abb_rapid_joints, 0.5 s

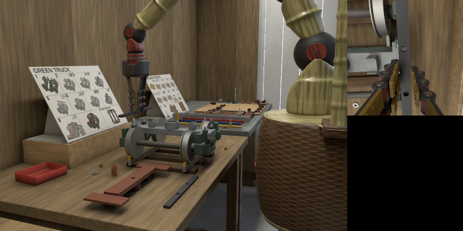R joints 1 22 27 81 0 49 -90, 657 -7 197, 1 0 -100, 100 0 1, 17. Torso joints 259. Base. Camera 62 1103 364, 37 -92 -16, -93 -37 -1
MoveAbsJ [0.6,21.7,27.3,81.3,-0.3,49.2,-90.4], vmax, fine, tool0;
g_MoveTo 17.3;
Set_torso [259.0];
Set_base [0.0,0.0,0.0];

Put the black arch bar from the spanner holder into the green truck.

MoveAbsJ [0.4,20.6,28.1,82.9,-0.2,48.3,-90.2], vmax, fine, tool0;
g_MoveTo 9.5;
Set_base [0.0,-0.1,0.0];
